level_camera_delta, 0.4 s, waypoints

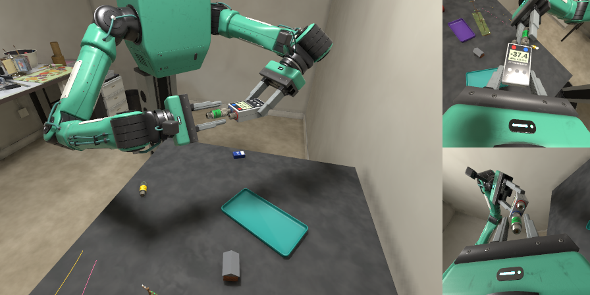R -4 254 531, 89 1 45, 24 84 -48, 34. L 94 248 566, -66 67 -34, -46 0 89, 55. Camera 538, 1 56 83, 100 -1 0

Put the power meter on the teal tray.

R500500500421499460500 L500499500500500501490
